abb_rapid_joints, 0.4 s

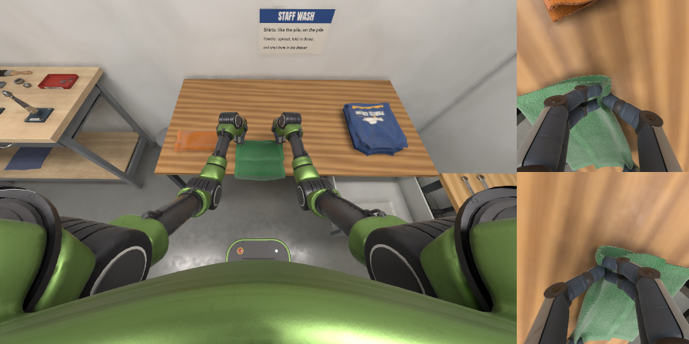R joints -8 29 66 12 -56 160, 697 -111 874, 0 0 -100, -91 -41 0, 0, tips 0 -6 141, 12 8 144, -12 8 145. L joints -10 29 64 12 -55 161, 698 94 874, 1 0 -100, 90 -43 1, 1, tips 0 8 143, 12 -9 145, -12 -10 145. Torso joints 678. Base. Head 0 63. Camera 94 0 1664, 45 0 -89, 0 -100 0
T_ROB_R: MoveAbsJ [-8.3,28.6,65.6,12.4,-55.8,160.4], vmax, fine, tool0;
T_ROB_R: g_MoveTo 0.0;
T_ROB_R: Set_thumb [0.0,-5.7,141.5];
T_ROB_R: Set_index [11.5,7.7,144.4];
T_ROB_R: Set_middle [-11.5,8.2,145.0];
T_ROB_L: MoveAbsJ [-10.0,29.4,64.5,11.8,-55.1,161.1], vmax, fine, tool0;
T_ROB_L: g_MoveTo 0.7;
T_ROB_L: Set_thumb [0.0,8.3,142.5];
T_ROB_L: Set_index [11.5,-9.4,144.8];
T_ROB_L: Set_middle [-11.5,-9.5,144.8];
Set_torso [677.8];
Set_base [0.0,0.0,0.0];
Set_head [-0.1,63.0];

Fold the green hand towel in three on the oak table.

T_ROB_R: MoveAbsJ [-8.3,29.0,65.0,12.4,-55.6,160.3], vmax, fine, tool0;
T_ROB_R: Set_thumb [0.0,10.2,132.6];
T_ROB_R: Set_index [11.5,-6.7,137.5];
T_ROB_R: Set_middle [-11.5,-6.2,137.8];
T_ROB_L: MoveAbsJ [-10.0,29.7,63.9,11.9,-54.8,161.0], vmax, fine, tool0;
T_ROB_L: g_MoveTo 0.3;
T_ROB_L: Set_thumb [0.0,-9.6,132.6];
T_ROB_L: Set_index [11.5,5.3,138.0];
T_ROB_L: Set_middle [-11.5,4.9,138.5];
Set_base [62.4,0.0,0.0];
